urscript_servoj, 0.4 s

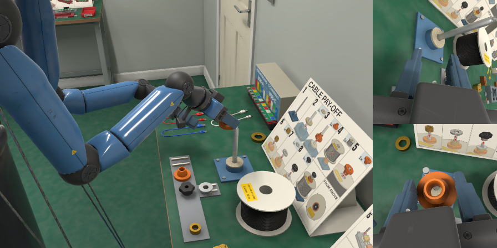R joints -34 9 102 -10 -67 13, 564 68 1025, 66 26 -70, 36 -93 0, 52. L joints 26 -14 98 64 -60 -33, 480 217 924, 75 -50 -43, -9 -72 68, 35. Torso joints 788. Base. Camera 325 -858 1630, 10 83 -54, 99 -14 -4
servoj([-0.5925, 0.1634, 1.7845, -0.1715, -1.1745, 0.2237]) # right
rq_move(114) # right
servoj([0.4540, -0.2511, 1.7137, 1.1221, -1.0450, -0.5760]) # left
rq_move(159) # left
set_torso([0.788])
set_base([0.000, 0.000, 0.0000])

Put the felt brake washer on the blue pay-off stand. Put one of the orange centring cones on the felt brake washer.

servoj([-0.6015, 0.2447, 1.6818, -0.1792, -1.1528, 0.2358]) # right
rq_move(140) # right
servoj([0.4636, -0.2468, 1.7050, 1.1319, -1.0562, -0.5782]) # left
set_base([0.000, 0.000, 0.0001])
